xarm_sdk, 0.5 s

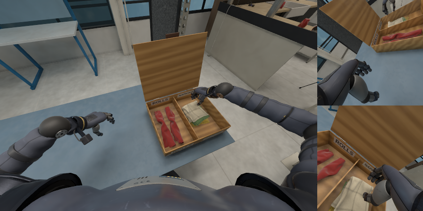R 555 -247 168, 1 0 -100, 92 40 1, 38, tips 15 20 124, 21 74 125, 4 74 125, -13 75 121, -28 76 109. L 350 270 203, 0 0 -100, -88 47 0, 62, tips 15 -8 124, 21 -85 125, 4 -86 125, -13 -86 122, -27 -89 109. Base. Head 0 54. Camera 122 0 717, 58 0 -81, 0 -100 0
right.set_servo_cartesian([554.8, -246.6, 168.2, 179.5, 0.3, 113.5])
right.set_gripper_position(341)
right.move_thumb(14.6, 20.3, 124.4)
right.move_index(21.1, 73.7, 125.2)
right.move_middle(4.1, 73.8, 125.3)
right.move_ring(-12.8, 74.5, 121.4)
right.move_little(-27.7, 76.4, 109.4)
left.set_servo_cartesian([350.2, 270.1, 202.8, 179.9, 0.1, -118.2])
left.set_gripper_position(551)
left.move_thumb(14.6, -8.1, 124.2)
left.move_index(21.4, -85.2, 125.2)
left.move_middle(3.9, -85.6, 125.0)
left.move_ring(-12.7, -85.9, 121.9)
left.move_little(-27.1, -88.5, 109.0)
base.move(0.0, 0.0, 0.0)
head.move(0.0, 54.3)

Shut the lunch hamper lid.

right.set_servo_cartesian([519.9, -244.8, 187.1, 180.1, 0.1, 113.5])
right.set_gripper_position(344)
right.move_thumb(14.8, 20.0, 124.5)
right.move_index(21.1, 73.8, 125.2)
right.move_middle(4.1, 73.9, 125.3)
right.move_ring(-12.8, 74.6, 121.4)
right.move_little(-27.5, 76.3, 109.4)
left.set_servo_cartesian([350.6, 270.5, 202.7, 180.0, 0.1, -118.1])
left.set_gripper_position(555)
left.move_thumb(14.7, -8.2, 124.2)
left.move_index(21.3, -85.4, 125.2)
left.move_middle(3.9, -85.8, 125.0)
left.move_ring(-12.6, -85.6, 121.9)
left.move_little(-27.5, -88.0, 109.1)
head.move(-0.1, 54.3)
